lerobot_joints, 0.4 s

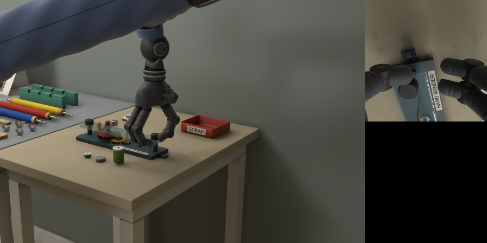R joints 121 44 -120 116 -74 17 -14, 686 -257 50, 0 0 -100, -99 12 0, 32, tips 0 -28 158, 15 27 160, -15 27 160. Torso joints 549. Base. Camera -244 -1187 506, 72 64 -29, 67 -74 2
{"j1.pos": 121.4, "j2.pos": 43.8, "j3.pos": -119.9, "j4.pos": 116.3, "j5.pos": -73.8, "j6.pos": 16.6, "j7.pos": -14.4, "grip.pos": 21, "thumb_x.pos": 0.0, "thumb_y.pos": -27.9, "thumb_z.pos": 158.4, "index_x.pos": 15.2, "index_y.pos": 26.8, "index_z.pos": 160.4, "middle_x.pos": -15.2, "middle_y.pos": 26.5, "middle_z.pos": 160.4, "t1.pos": 548.8, "forward.pos": 0.0, "left.pos": 0.0, "turn_left.pos": 0.0}

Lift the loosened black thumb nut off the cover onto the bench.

{"j1.pos": 120.3, "j2.pos": 41.3, "j3.pos": -119.1, "j4.pos": 113.9, "j5.pos": -73.6, "j6.pos": 17.0, "j7.pos": -14.4, "grip.pos": 21, "thumb_x.pos": 0.0, "thumb_y.pos": -27.6, "thumb_z.pos": 159.3, "index_x.pos": 15.2, "index_y.pos": 25.8, "index_z.pos": 159.4, "middle_x.pos": -15.2, "middle_y.pos": 25.5, "middle_z.pos": 159.4, "t1.pos": 548.7, "forward.pos": 0.0, "left.pos": 0.0, "turn_left.pos": 0.0}
